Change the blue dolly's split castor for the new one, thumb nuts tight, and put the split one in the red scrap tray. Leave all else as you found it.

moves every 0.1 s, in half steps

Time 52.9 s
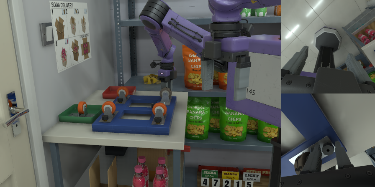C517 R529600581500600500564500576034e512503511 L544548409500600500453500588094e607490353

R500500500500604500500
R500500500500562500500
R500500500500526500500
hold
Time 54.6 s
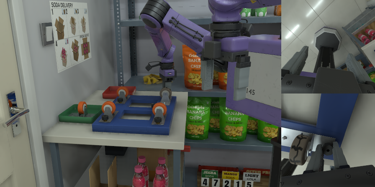C517 R529600582500600500470500595025e513501511 L544548409500600500453500588094e607490353

R500498498500364500500e506494503
R500500498500364500500
R500498498500364500500e506494503
R500498498500366500500
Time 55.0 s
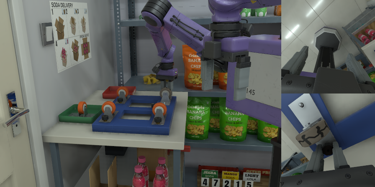C517 R529600582500600500409500542025e514500512 L545548409500600500453500588094e607490353

R500498498500366500500e507492505
R500498498500364500500
R500498498500364500500e509490506
R500498498500364500500
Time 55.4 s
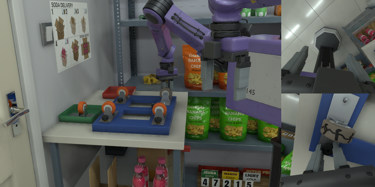C517 R529600582500600500408500461025e516498513 L544548409500600500453500588094e607490353

R500498498500364500500e509490508
R500498498500364500500
R500498498500364500500e513488508
R500498498500364500500
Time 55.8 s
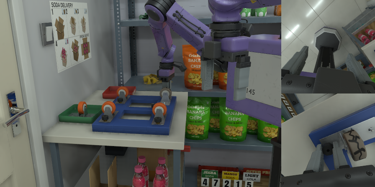C517 R529600582500600500467500405025e518495514 L544548409500600500453500588094e607490353

R500498498500364500500e516484511
R500498498500364500500
R500498498500364500500e518482513
R500498498500366500500
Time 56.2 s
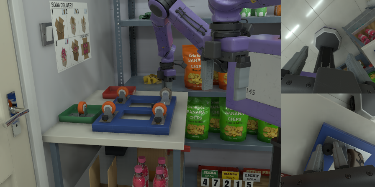C517 R529600581500600500548500413025e521492517 L544548409500600500453500588094e607490353

R500498498500366500500
R500498498500374500500e526480515
R500498500500390500500
R500498498500404500500e533478520
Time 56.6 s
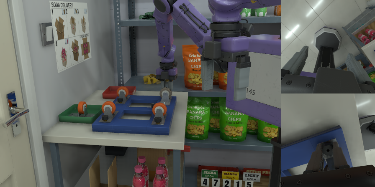C517 R529600581500600500596500471025e525489519 L545548409500600500453500588094e607490353

R500500498500424500500e559462536
R500500500500452500500
hold
hold
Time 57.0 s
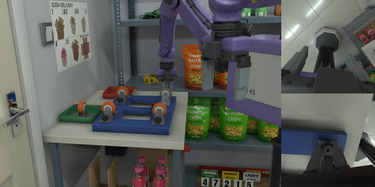C517 R529600581500600500600500506025e533484524 L545548409499600500453500588094e607490353

hold
hold
R500500498500500500510
R500500500500500500509
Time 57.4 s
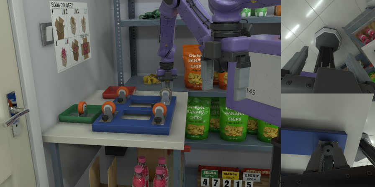C517 R529600581500600500600500506035e533484524 L545548409500600500453500588094e607490353

hold
R500498500
R500498500500516500500
R500500500500556500500
R500500500500596500500
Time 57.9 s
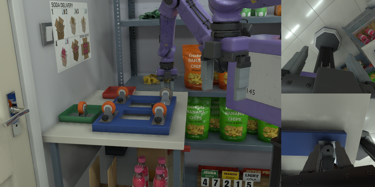C517 R529600581500600500600500495034e532484523 L545548409500600500453500588094e607490353

R500500500500620500500
R500500500500626500500e465522478
R502500498500628500500
R502500500500628500500
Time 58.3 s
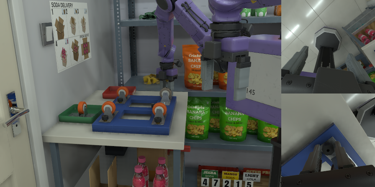C517 R529600581500600500569500428034e526488520 L544548409500600500453500588094e607490353

R500500500500628500500e471524481
R500500500500626500500
R500500500500626500500
R500500500500628500500e478520488
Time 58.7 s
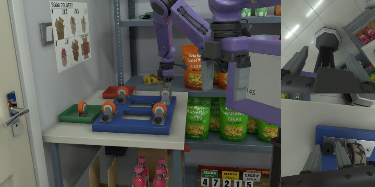C517 R529600581500600500498500400034e522492517 L544548409500600500453500588094e607490353

R500500500500628500500
R500500500500628500500e480520488
R500500500500626502500
R500500500500626502500e485518491
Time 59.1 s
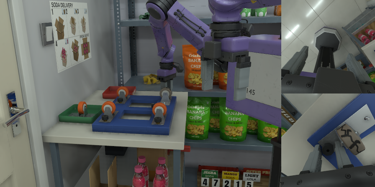C517 R529600581500600500428501431034e518495515 L544548409500600500453500588094e607490353

R500498500500628502500
R502498500498628500500e485516491
R500500500498628500500
R500500500500626500500
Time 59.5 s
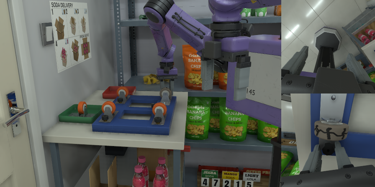C517 R530600581500600500400500502034e516498513 L545548409499600500453500588094e607490353

R500500500500628500500e489512494
R500500498500628500500
R502500500500628500500e491512494
R500500500500626500500
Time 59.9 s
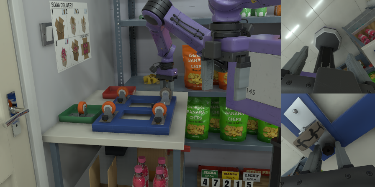C517 R529600581500600500431500572034e514499512 L544548409500600500453500588094e607490353

R500500500500626500500e493510495
R500500500500628500500
R500500500500628500500e493510495
R500500500500628500500
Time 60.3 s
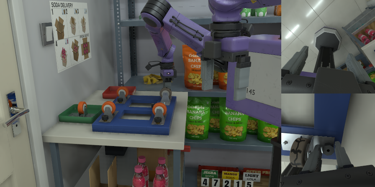C517 R529600581500600500502500600034e513501512 L544548409500600500453500588094e607490353

R500498500500626500500e493508495
R500498500500610500500
R502500500500570500500
R502502500500532500500
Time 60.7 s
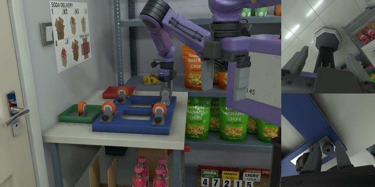C517 R529600581500600500564500577034e513502511 L544548409500600500453500588094e607490353

R500500500
R500500500500502500466
hold
hold
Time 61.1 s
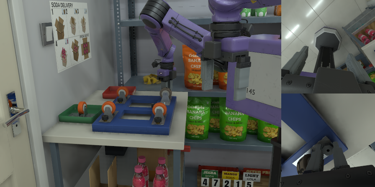C517 R529600581500600500567500574025e513502512 L544548409500600500453500588094e607490353

hold
R500500498500482500500
R500500498500440500500e500500498
R500500498500398500500
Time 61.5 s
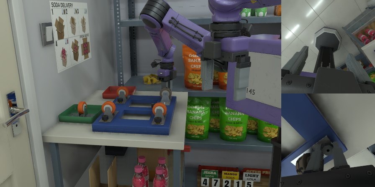C517 R529600581500600500557500582025e513502511 L544548409500600500453500588094e607490353

R500500498500372500500e504496501
R500500498500366500500
R500500498500364500500e504494501
R500500498500364500500
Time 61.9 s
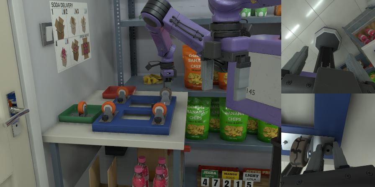C517 R529600581500600500481500598025e514500512 L545548409500600500453500588094e607490353

R500500498500364500500e506494503
R500500498500366500500
R500500498500366500500e507492505
R500500498500364500500
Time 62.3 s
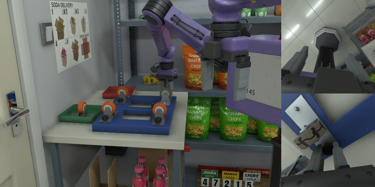C517 R529600582500600500415500552025e515499513 L544548409500600500453500588094e607490353

R500500498500364500500e507490505
R500500498500364500500
R500500498500366500500e511488508
R500500498500366500500
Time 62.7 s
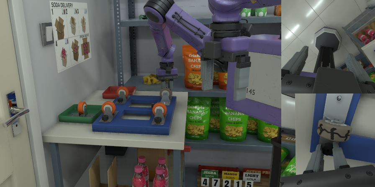C517 R529600582500600500404500472025e517497514 L544548409500600500453500588094e607490353

R500500498500366500500e513486508
R500500498500364500500
R500500498500364500500e514486511
R500500498500364500500
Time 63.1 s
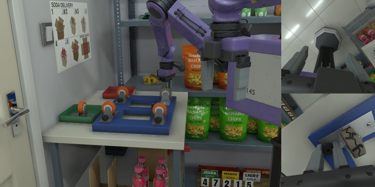C517 R529600582500600500456500410025e519494515 L544548409500600500453500588094e607490353

R500500498500366500500
R500500498500366500500e522480514
R500500498500364500500
R500500498500364500500
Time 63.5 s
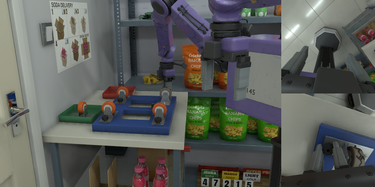C517 R529600581500600500537500407025e523490518 L545548409500600500453500588094e607490353

R500500498500364500500e529478517
R500500498500366500500
R500500498500364500500
R500500498500382500500e533480520
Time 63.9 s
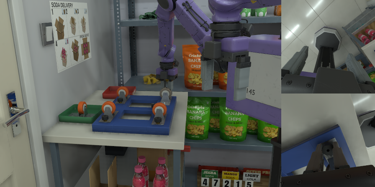C517 R529600581500600500593500465025e529486521 L544548409500600500453500588094e607490353

R500500500500424500500
hold
hold
hold
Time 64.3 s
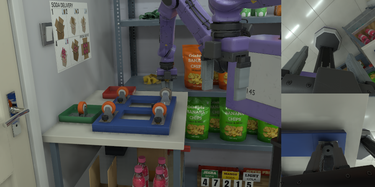C517 R529600581500600500600500497025e532484523 L545548409500600500453500588094e607490353

R500500500500500500510
R500500500500500500509
R500500500500502500500
R500498500500536500500
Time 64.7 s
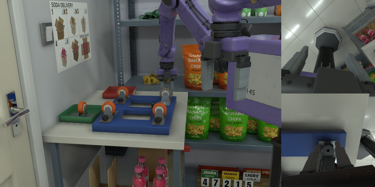C517 R529600581500600500600500497034e532484523 L544548409500600500453500588094e607490353

R500498500500578500500
R500498500500612500500e467520478
R500500498500624500500
R500500498500626500500
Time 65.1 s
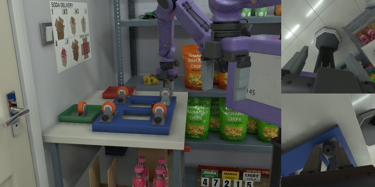C517 R529599581500600500582500443034e527487520 L545548409499600500453500588094e607490353

R500500500500626500500e469524482
R502500500500626500500
R502500500500628500500e472524485
R500500500500628500500
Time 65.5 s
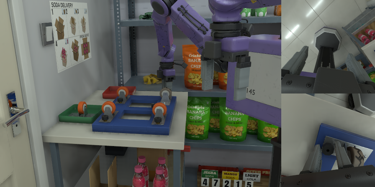C517 R530599581500600501519501402034e522491517 L545548409499600500453500588094e607490353

R500500500498628500500e478522488
R500500500500626500500
R500500500500626502500
R500500500500628502500e485516491
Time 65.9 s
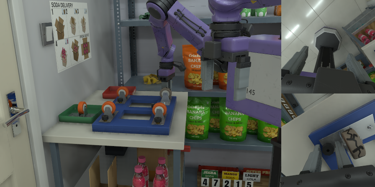C517 R529599581500600500444500417034e519494515 L544548409500600500453500588094e607490353

R502500500500628500500
R502500500500628500500
R500500500500626500500e489514494
R500500500500628502500
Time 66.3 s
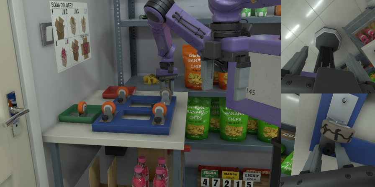C517 R530600581500600500402500481034e516497513 L544548409500600500453500588094e607490353

R500500500500628500500e489514494
R500500500500628500500
R500500500500626500500e489512494
R500500500500626502500
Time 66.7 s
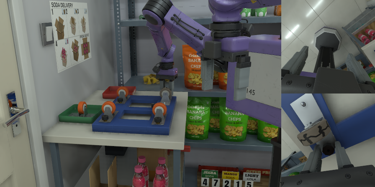C517 R530600581500600500417500556034e515499512 L544548409500600500453500588094e607490353

R500500498500626502500e493512495
R500500500500628500500
R500498500500628500500
R500498500500628500500e494508497
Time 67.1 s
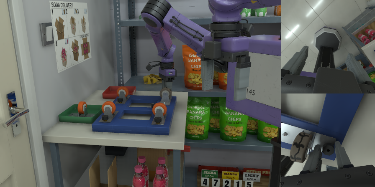C517 R529600581500600500481500598034e514501512 L545548409500600500453500588094e607490353

R500500500500628500500
R500500500500628500500e492510497
R500500500500624500500
R500500500500592500500
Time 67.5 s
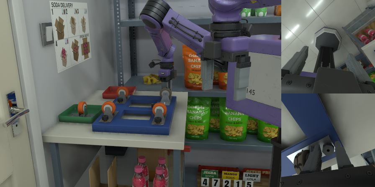C517 R529600581500600500556500583034e513502511 L544548409500600500453500588094e607490353

R500500500500550500500
hold
R500500500500502500466
hold
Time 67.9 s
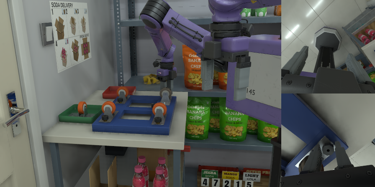C517 R529600581500600500573500568032e513502511 L545548409500600500453500588094e607490353

hold
hold
R500500500500496500500
R500500500500462500500e496504497
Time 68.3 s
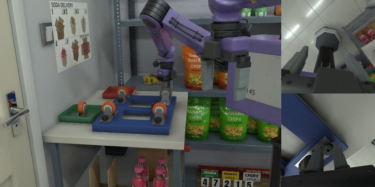C517 R529600581500600500572500570025e513502511 L545548409500600500453500588094e607490353

R500500500500418500500
R500500500500382500500e502498500
R500500500500368500500
R500500500500364500500e504494501
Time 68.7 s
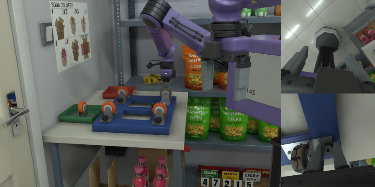C517 R529600581500600500510500599025e513501511 L545548409500600500453500588094e607490353

R500500498500364500500
R500500498500364500500e504494503
R500500498500364500500
R500500498500364500500e506492503
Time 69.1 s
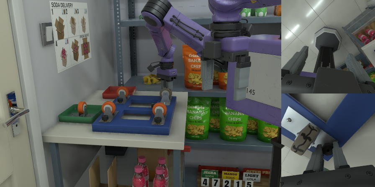C517 R529599581500600500433500574025e514500512 L544548409500600500453500588094e607490353

R500500498500364500500
R500500498500364500500e507492505
R500500498500364500500
R500500498500364500500e509490506
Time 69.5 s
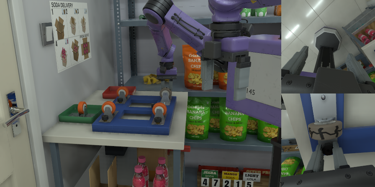C517 R529599581500600500400500500025e516498513 L544548409500600500453500588094e607490353

R500500498500364500500
R500500498500364500500e511488508
R500500498500364500500
R500500498500364500500e513486508
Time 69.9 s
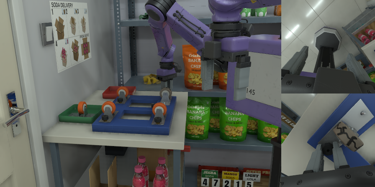C517 R529599581500600500433500426025e518496514 L544548409500600500453500588094e607490353

R500500498500364500500
R500500498500364500500e516484511
R500500498500364500500
R500500498500364500500e522480514
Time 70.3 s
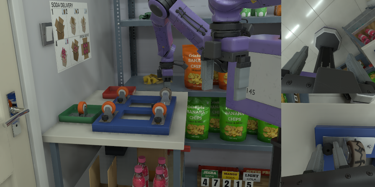C517 R529599581500600500510500401025e521492516 L544548409500600500453500588094e607490353

R500500498500364500500
R500500498500362500500e526480515
R500500498500362500500
R500500498500364500500e529478519
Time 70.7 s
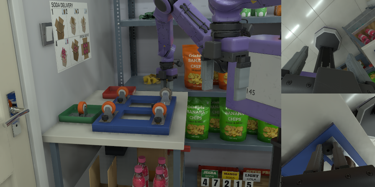C517 R529599581500600500581500442025e525489519 L545548409500600500453500588094e607490353

R500500498500368500500
R500500500500402500500
R500500500500446500500
hold
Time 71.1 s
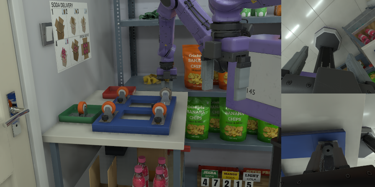C517 R529599581500600500600500492025e530485522 L545548409500600500453500588094e607490353

hold
hold
R500500500500500500510
R500500500500500500509
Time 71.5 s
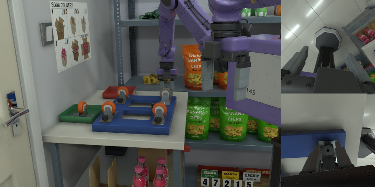C517 R529599581500600500600500492035e530485522 L545548409500600500453500588094e607490353

hold
hold
R500498498500516500500
R502498498500556500500e480514486
R502500500500596500500
